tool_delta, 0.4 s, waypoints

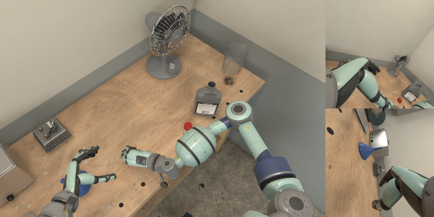R -115 945 420, -27 67 69, -96 -27 -12, 28, tips 15 17 125, 15 77 126, 6 43 74, -10 41 66. L -167 690 272, 70 49 52, 60 1 -80, 88, tips 15 5 125, 21 -98 126, 4 -98 125, -12 -99 122. Camera 1043, 1 83 56, 100 -1 0

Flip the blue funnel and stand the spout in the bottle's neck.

R559625465469467464501t500500500i500501500m500500500r500499500 L500500500t500500500i500501500m500500500r500500500
